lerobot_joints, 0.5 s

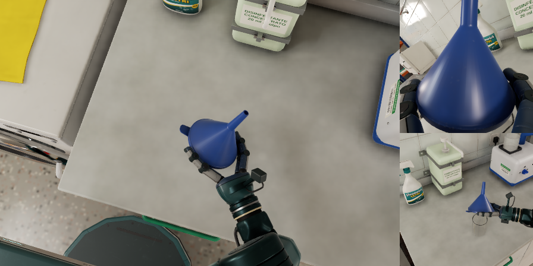R joints 81 -34 68 108 92 86 -58, 445 -200 1067, 76 64 -6, 55 -69 -47, 105, tips 0 -64 121, 10 51 123, -10 59 122. Torso joints 830. Camera 267 -211 1875, 23 6 -97, 28 -96 1
{"j1.pos": 81.4, "j2.pos": -34.1, "j3.pos": 68.1, "j4.pos": 107.7, "j5.pos": 92.4, "j6.pos": 86.4, "j7.pos": -57.9, "grip.pos": 99, "thumb_x.pos": 0.0, "thumb_y.pos": -64.4, "thumb_z.pos": 121.2, "index_x.pos": 9.7, "index_y.pos": 51.3, "index_z.pos": 123.5, "middle_x.pos": -9.7, "middle_y.pos": 58.7, "middle_z.pos": 121.9, "t1.pos": 830.1}

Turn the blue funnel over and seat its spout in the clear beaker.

{"j1.pos": 76.1, "j2.pos": -26.5, "j3.pos": 57.7, "j4.pos": 115.9, "j5.pos": 89.7, "j6.pos": 86.7, "j7.pos": -2.5, "grip.pos": 85, "thumb_x.pos": 0.0, "thumb_y.pos": -55.8, "thumb_z.pos": 124.7, "index_x.pos": 9.7, "index_y.pos": 45.0, "index_z.pos": 124.3, "middle_x.pos": -9.7, "middle_y.pos": 45.8, "middle_z.pos": 124.9, "t1.pos": 830.0}
